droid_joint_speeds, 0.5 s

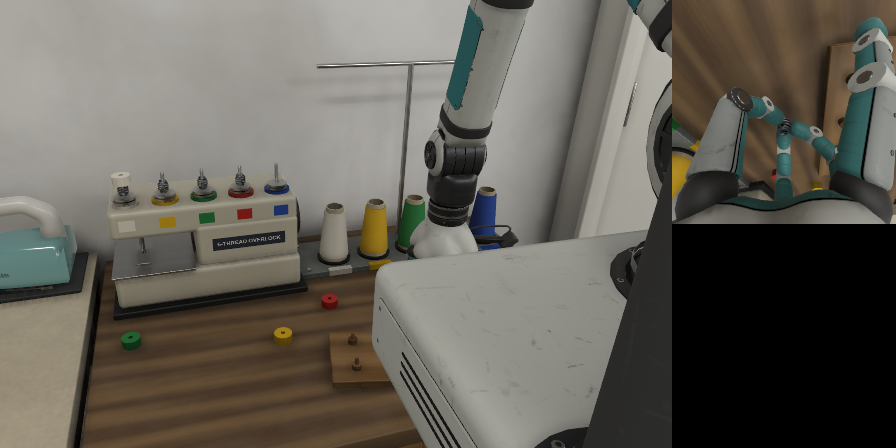R joints 4 46 116 1 18 -112, 507 -32 29, 0 0 -100, -29 96 0, 12, tips 0 -14 132, 101 -33 138, 8 12 132, -8 11 132, -102 -33 138. Torso joints 748. Base. Camera -156 340 524, 86 -26 -44, -28 -96 2

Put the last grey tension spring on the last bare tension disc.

[-0.33, -0.28, -0.12, -0.03, 0.39, 0.37, 1.00, 0.000, 0.000, 0.000, -0.018, 0.006, 0.010, 0.000, -0.002, 0.001, 0.000, 0.000, 0.000, 0.014, 0.005, 0.007, 0.000, 0.000, 0.000, 0.000]
